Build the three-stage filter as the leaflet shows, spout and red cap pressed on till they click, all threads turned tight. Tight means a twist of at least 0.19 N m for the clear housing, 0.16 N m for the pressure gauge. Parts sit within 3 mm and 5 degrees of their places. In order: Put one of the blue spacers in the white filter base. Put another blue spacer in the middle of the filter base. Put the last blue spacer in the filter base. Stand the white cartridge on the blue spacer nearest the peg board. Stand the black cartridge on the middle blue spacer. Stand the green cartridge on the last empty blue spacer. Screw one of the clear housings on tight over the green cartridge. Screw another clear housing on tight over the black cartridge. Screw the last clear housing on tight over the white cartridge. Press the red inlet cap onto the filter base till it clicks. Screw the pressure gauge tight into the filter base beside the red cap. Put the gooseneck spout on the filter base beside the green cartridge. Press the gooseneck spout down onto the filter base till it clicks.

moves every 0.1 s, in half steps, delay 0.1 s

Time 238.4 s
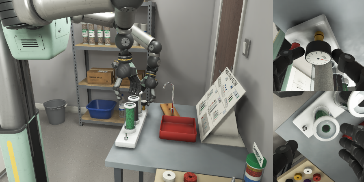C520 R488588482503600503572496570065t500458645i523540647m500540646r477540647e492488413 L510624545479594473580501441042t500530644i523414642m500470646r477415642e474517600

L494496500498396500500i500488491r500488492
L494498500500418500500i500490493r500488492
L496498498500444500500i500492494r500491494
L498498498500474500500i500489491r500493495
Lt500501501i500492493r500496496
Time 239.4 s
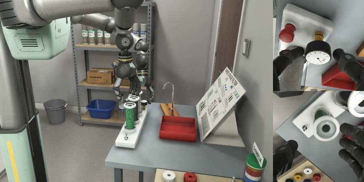C520 R488588482503600503572496570065t500458645i523540647m500540646r477540647e492488413 L509624545504594466599500513043t500531645i523398630m500470647r477400632e457522616

L498500496t500494500m500505500
Lt500497500m500506500
Lt500495499m500507498r500498498
Lt500487496i500502502m500519494r500501500
Lt500479492i500505504m500530487r500504503
L498498498500514500500t500478491i500508506m500531486r500505504e518490489
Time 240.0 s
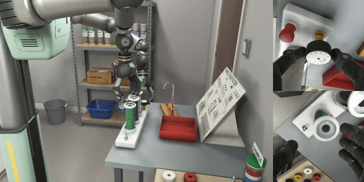C520 R488588482503600503572496570065t500458645i523540647m500540646r477540647e492488413 L509624545504594466599501512034t500527645i523399631m500475647r477403634e457522616

L500498498500540500500t500477491i500507505m500532486r500504503
L500498498500570500500t500478492i500507505r500503502
L502496496500594500500i500507504r500502501
L502498496502610500500i500507504r500501500
L502498494502612498500i500507504
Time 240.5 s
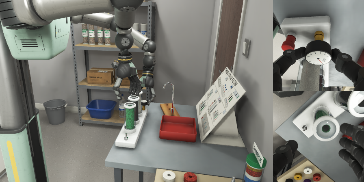C520 R488588482503600503572496570065t500458645i523540647m500540646r477540647e492488413 L510624545480594472584501445033t500526645i523412640m500475646r477414642e471518603

L502496494500612498500i500507504r500497498
L502496494500612498500i500507504
L500498492500602498500i500507503
L500496494502584498500
L500496494500558498500
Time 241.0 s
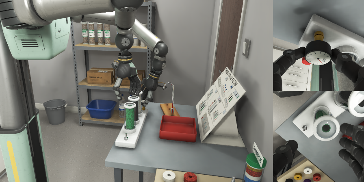C520 R488588482503600503572496570065t500458645i523540647m500540646r477540647e492488413 L510624545465594497511501401033t500526645i523421645m500475646r477414642e484512584

L500498496500526498500
hold
hold
Lt500489497m500517495r500499499
L500496496500494500500t500499500m500501500r500499500
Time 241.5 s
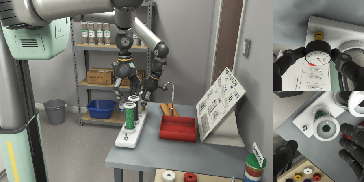C520 R488588482503600503572496570065t500458645i523540647m500540646r477540647e492488413 L510624545466594504492501400034t500526645i523423645m500475646r477415642e486510577

L500496498500474500500t500501500m500499500
L498498500498452500500
L496500502498428500500t500501500
L494500504500408500500t500502500i500498499m500501500
L492498504500398500500t500505500m500498499r500501501
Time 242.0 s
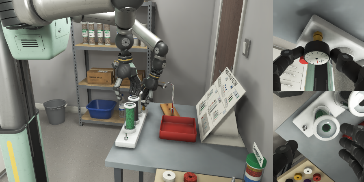C520 R488588482503600503572496570065t500458645i523540647m500540646r477540647e492488413 L510624544467594489534501406038t500527645i523423645m500471647r477414642e483513585

L494498504498398500500t500504500e441522586
L494498504498400500500t500503500i500496499r500497498
L494498502500402500500t500502500i500489494m500499500r500492494
L494498500500416500500i500486492r500488491
L496498500500438500500i500487491
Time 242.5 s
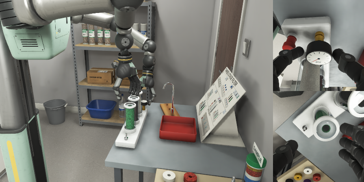C520 R488588482503600503572496570065t500458645i523540647m500540646r477540647e492488413 L509624545489594468596501471044t500531645i523415641m500470646r477412640e467519608

L498498500500466500500i500489492
Li500492494r500495496
L500498496500498500500r500496497
Li500496497r500496497
Li500497498r500496497
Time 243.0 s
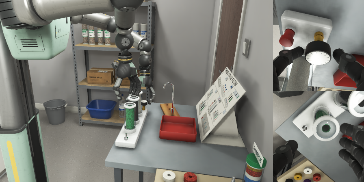C520 R488588482503600503572496570065t500458645i523540647m500540646r477540647e492488413 L510624545497594466600501494045t500532645i523401631m500469646r477403634e461521613

Lt500498500i500497498m500501500r500495495
L496498498500502500500t500495500m500504500
L496498496
Lt500495500m500504500
Lt500501500m500504500
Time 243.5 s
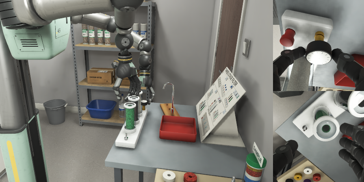C520 R488588482503600503572496570065t500458645i523540647m500540646r477540647e492488413 L509624545497594466600501493039t500529645i523397629m500473646r477398629e461521613

Lt500501500m500504500
Lt500492498i500502501m500510497r500501501
Lt500483495i500504504m500521493r500503503
L500498498500506500500t500476492i500506505m500530488r500506505
L500498498500530500500t500478492i500506505r500506505
L500498496500554498500t500478492i500506505m500530487r500506505
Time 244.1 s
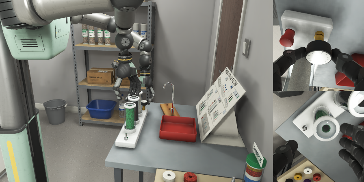C520 R488588482503600503572496570065t500458645i523540647m500540646r477540647e492488413 L509624545495594466599501488034t500526645i523402633m500475646r477402633e461521613

L500498496500568498500i500506505r500506505
L500498496500570500500i500507505r500507505
L500498496502552500500r500507504
L500498496502532500500r500507504
L498498498500522498500i500503502r500507504
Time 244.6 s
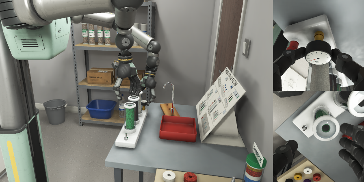C520 R488588482503600503572496570065t500458645i523540647m500540646r477540647e492488413 L510624545478594473579501438033t500526644i523411640m500475646r477412640e472518602

L498498498500518498500i500503502r500507504
L498498496500518500500r500507503e517490477
L498498496500518500500
L498498496500520500500r500504502
L498498496500520500500
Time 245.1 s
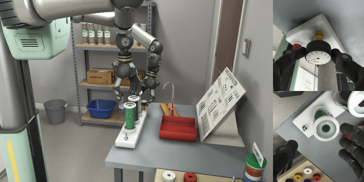C520 R488588482503600503572496570065t500458645i523540647m500540646r477540647e492488413 L510624545473594478566501425033t500526644i523414642m500475646r477421644e476516597

L498498496500520498500
L498498496500518498500
L498498496500518500500
L500498496500520500500
L500498496500520500500
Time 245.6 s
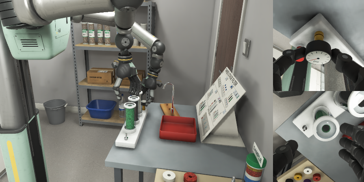C520 R488588482503600503572496570065t500458645i523540647m500540646r477540647e492488413 L510624545470594483552501414033t500526644i523414642m500475646r477423645e479514593

L498498496500520498500
L498498496500520498500
L498498496500518500500
L498498496500518500500
L498498496500520498500
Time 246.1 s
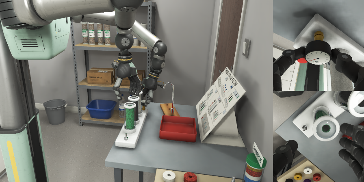C520 R488588482503600503572496570065t500458645i523540647m500540646r477540647e492488413 L510624545467594489535501406033t500526644i523414642m500475646r477423645e482513588

L498498496500516498500
L498498496500510500500
L498498498500506500500
L498498498500506500500
L498498498500508500500
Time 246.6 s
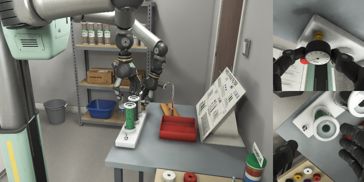C520 R488588482503600503572496570065t500458645i523540647m500540646r477540647e492488413 L510624545466594492525501403033t500525644i523414642m500475646r477423645e483512585

L498498496500508500500
L498498498500500500500
hold
hold
hold
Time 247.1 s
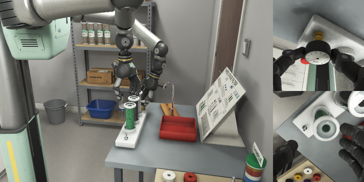C520 R488588482503600503572496570065t500458645i523540647m500540646r477540647e492488413 L510624545466594493524501403033t500525644i523414642m500475646r477423645e484512584

hold
L498498498500508500500
L498498498500516500500
L498498498500518498500
L498498498500518498500
L498498498500512500500
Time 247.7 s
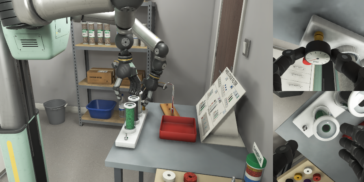C520 R488588482503600503572496570065t500458645i523540647m500540646r477540647e492488413 L510624544466594497514501401033t500525644i523414642m500475646r477423645e484512582

hold
hold
R509494480 Lt500485495m500525491
R523490457 Lt500495499m500509498
R540486429 Lt500501500m500499500
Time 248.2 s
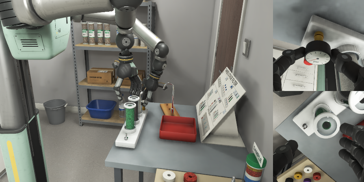C520 R490587480503600503572496570065t500458645i523540647m500540646r477540647e491487411 L510624545465594498511501401034t500526644i523414642m500475646r477423645e485511581

R551482408498500502500e470482423 L498494498
R557480400e462458425 L496474498500502496500
R557478400e458462429 L496448500502502490500t500501500m500500499
R559476400498500500500e460480435 L496414500502502486500t500503500m500499500
R557476400e464494445 L498388498501500482500t500504500i500495496m500498500r500492496
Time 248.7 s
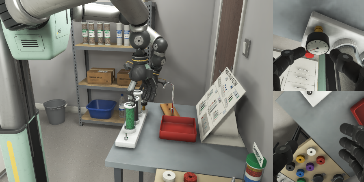C520 R505582454501600502572497570065t500458645i523540647m500540646r477540647e482481391 L510616544470595499510502400037t500527644i523414642m500473646r477423646e484507584

R559478398498500502500e466494453 L516380493501500478500t500504500i500491494m500497500r500486492e483418533
R559480398e471494463 L538386489503502476500t500503500i500487491m500498500r500483490e490414506
R561480398498500500500e477494471 L567406482503502476500i500490492r500487491e501434480
R561480398498500500500 L587430477503500476500m500499501r500489492e511454466
R561478400 L603452475503500474500t500501501i500496497r500492494
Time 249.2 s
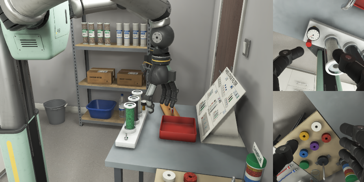C520 R521577427500600501571499570065t500458645i523540647m500540646r477540647e472479378 L522588541491600500509501400044t500531644i523403634m500470646r477405635e480487591

R555480406498500502500 L603468477503502476500i500497498r500494495
R542482429 L580488483501502480500
R526488451 L550504490501500484500i500496496
R511490478 L522508497i500496496r500497497
R500494496498500498500 L504502502500500496500
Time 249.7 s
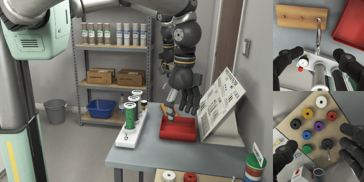C520 R533573406499600501572500570065t500458645i523540647m500540646r477540647e469478375 L544584535509600502509502400046t500532645i523400632m500469647r477401632e484484581

hold
hold
hold
hold
R498500504
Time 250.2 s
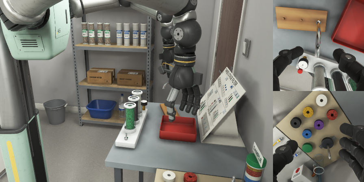C520 R533573406499600500571500570065t500458645i523540647m500540646r477540647e469478375 L544584536510599502508501400046t500532645i523398629m500469647r477400631e484484581

R498500506 L496500504
L496500504
hold
hold
hold
L500512500t500496500m500503500r500498498
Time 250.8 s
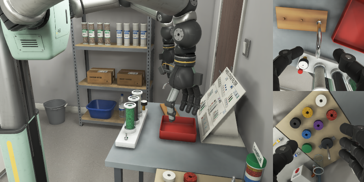C520 R533573407499600500571500570065t500458645i523540647m500540646r477540647e470478376 L544584536510599502509501400046t500532645i523398629m500469647r477400631e484484581

L502526502t500494500m500505500
L500532502m500505500
L500530502t500495500m500506500r500497497
L496518502t500496499i500501501m500506499r500497497
R496496502 L496504500t500489497i500503503m500515496r500499499
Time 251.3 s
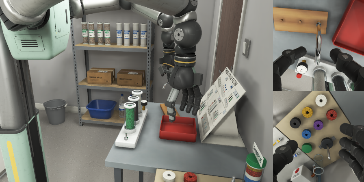C520 R533573407499600500571500570065t500458645i523540647m500540646r477540647e470478376 L545591536510599502509501400035t500527645i523397629m500474647r477401632e485488580

Lt500497499i500500501m500504499r500496497
Lt500501500i500499499m500497501
Lt500504501
hold
Lt500497501m500503501
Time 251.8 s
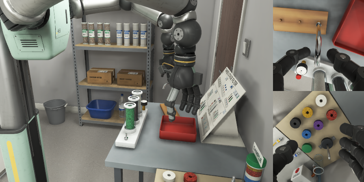C520 R533573407499600500571500570065t500458645i523540647m500540646r477540647e470478376 L544591536510599502509501400027t500523644i523400631m500479646r477398630e485488580

Lm500505500
Lt500495500m500505500
Lt500495500m500506500
Lt500495500m500505500
Lt500495500m500505500
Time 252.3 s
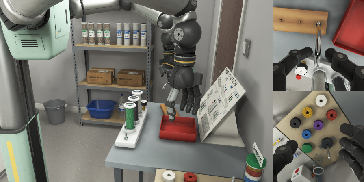C520 R533573407499600500571500570065t500458645i523540647m500540646r477540647e470478376 L544591536510599502508501400017t500519645i523401632m500484647r477397629e485488580

Lt500495500m500506500
Lt500495500m500506500
Lt500495500m500506500
Lt500497499m500506498
Lt500490495i500499499m500517491r500503503
Lt500482491i500502502m500528484r500506505
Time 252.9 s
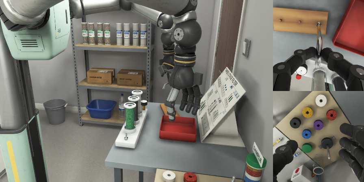C520 R533573407499600500571500570065t500458645i523540647m500540646r477540647e470478376 L544591536510599502508501400006t500513645i523401632m500490647r477398629e485488580

Lt500480489i500505504m500530481r500506505
Lt500480490i500506504m500530482r500506505
Li500506504r500506505
Li500506504r500506505
Li500507504r500506504
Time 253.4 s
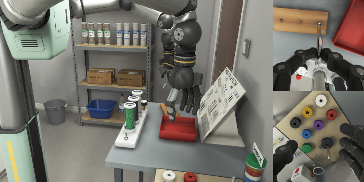C520 R533573407499600500571500570065t500458645i523540647m500540646r477540647e470478376 L544592536510599502509501400003t500512644i523408638m500491646r477405636e485488580

hold
Li500505503r500503502
L496496502i500506503r500504502
hold
hold
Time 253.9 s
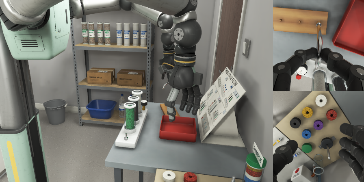C520 R533573407499600500571500570065t500458645i523540647m500540646r477540647e470478376 L544591536510599502508501400003t500512644i523417643m500491646r477412641e485488580

Li500503501r500504502
hold
L498496502i500502501r500505502
L498480502
L496462502r500503501
L496454500
L496458500498498500500
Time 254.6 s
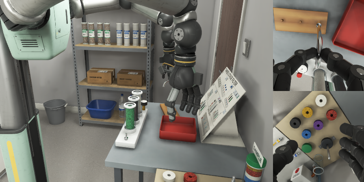C520 R533573407499600500571500570065t500458645i523540647m500540646r477540647e470478376 L545587536510599502508501400003t500512644i523422645m500491646r477421644e485486580

L496472502
L496490504500500500500
hold
hold
hold
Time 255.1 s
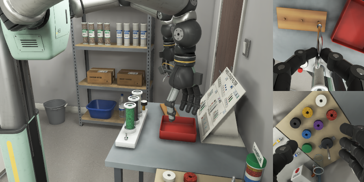C520 R533573407499600500571500570065t500458645i523540647m500540646r477540647e470478376 L544582536510599502509501400003t500512644i523422645m500491646r477421644e484483581

L492482492
L485466476500502500500
L472464445500506500500
L459474417500508502500
L453486399500508502500
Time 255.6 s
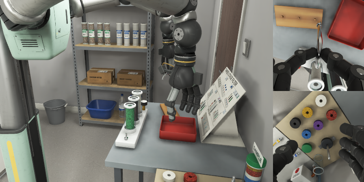C520 R533573407499600500571500570065t500458645i523540647m500540646r477540647e470478376 L542577530510599501507501400003t500512644i523422645m500491646r477421644e484480579

L453496393500510500500
L451502396500510500500e514482426
L447502400500510502500e509478422
L441502402500510502500
L433504406500510500500
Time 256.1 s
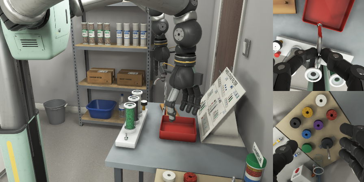C520 R533573407499600500571500570065t500458645i523540647m500540646r477540647e470478376 L528576502509600501498501400003t500512644i523422645m500491646r477421644e487476562

L425502414500510500500
L417502421500510502500
L412502429500510502500
L404504435500510500500e492484440
L398504443500508500500e490480442
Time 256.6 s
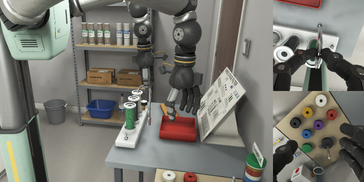C520 R533573407499600500571500570065t500458645i523540647m500540646r477540647e470478376 L508577479508600501489502401003t500512644i523422645m500491646r477421644e488477546

L401502455500508502500e492492452
L421500469498506502500
L445500482500504502500
L472500493
L490500500
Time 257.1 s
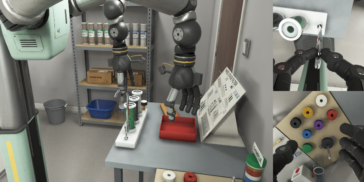C520 R533573406499600500571500570065t500458645i523540647m500540646r477540647e470478376 L485577468508600500482502402003t500512644i523422645m500491646r477421644e486474535

hold
hold
hold
L496502502500502498500
L496508504
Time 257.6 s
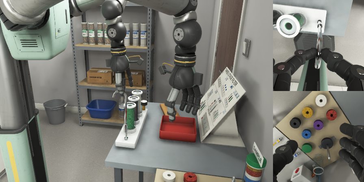C520 R533573407499600500571500570065t500458645i523540647m500540646r477540647e470478376 L484578467507600501482502402003t500512644i523422645m500491646r477421644e486474534

L496510504
L498510502
L498510502
L498508502
L496508502
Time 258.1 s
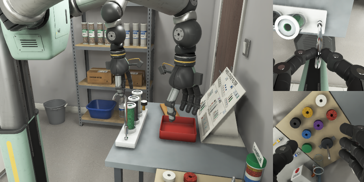C520 R533573407499600500571500570065t500458645i523540647m500540646r477540647e470478376 L484581468508600501481502402003t500512644i523422645m500491646r477421644e486476534

L496510502
L496510502
L498510502
L498508502
L498508502
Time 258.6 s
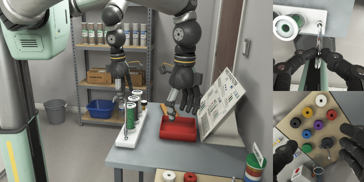C520 R533573407499600500571500570065t500458645i523540647m500540646r477540647e470478376 L484584467508600500481502402003t500512644i523422645m500491646r477421644e486478533

L498510502
L496508502
L496504502
L498498502
hold
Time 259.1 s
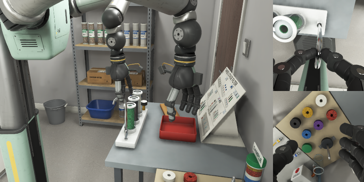C520 R533573407499600500571500570065t500458645i523540647m500540646r477540647e470478376 L484586467508600500481502402003t500512644i523422645m500491646r477421644e487479532

hold
hold
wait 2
Lt500490496m500516492
Lt500499500m500501500
Lt500501500m500499500
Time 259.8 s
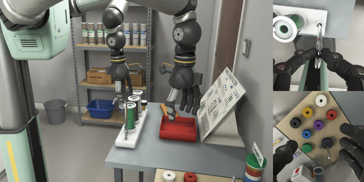C520 R533573407499600500571500570065t500458645i523540647m500540646r477540647e470478376 L484585467508600500481502402005t500512644i523422645m500490647r477421644e487479533

L496500504
L488500504498500500500t500501499m500500499
L480500507498502502500t500501499
L476500507498504504500t500505500i500498499m500496500r500498499
L478500505498502504500t500510501i500487493m500490500r500488494
L484500505t500512501i500484491m500488500r500486492
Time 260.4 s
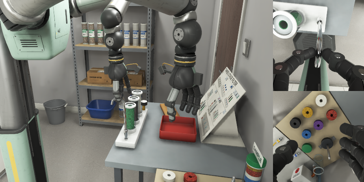C520 R533573407499600500571500570065t500458645i523540647m500540646r477540647e470478376 L481586468507600499480501402010t500515644i523422645m500488647r477421644e487480534

L494500502t500508500i500484490m500492500r500487492
Lt500503500i500487491r500487491
Li500491493r500490492
L498500502500498500500i500494495
L498508502500486502500r500497497
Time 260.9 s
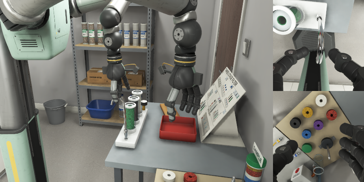C520 R533573407499600500571500570065t500458645i523540647m500540646r477540647e470478376 L479586468506600499480500402030t500525645i523401632m500477647r477401632e487480534

L498518502500470504500r500498498
L498522502500462504500
L498524502500458504500
L498526500500456504500
L498528500498456504500
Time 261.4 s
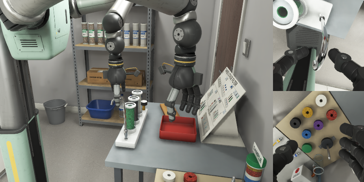C520 R533573407499600500571500570065t500458645i523540647m500540646r477540647e470478376 L480591468502600500507500400030t500524645i523398630m500477647r477398629e488486534

L498530502498466502500
L498534504500476502500
L498540502500488500500
L498544502
L498538502
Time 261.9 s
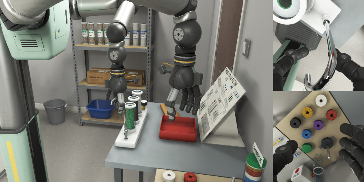C520 R533573407499600500571500570065t500458645i523540647m500540646r477540647e470478376 L480600468500600500534500406030t500524645i523398630m500477647r477398629e489495533

L498528502
L498520502
L498512502
L496508502
L496510502
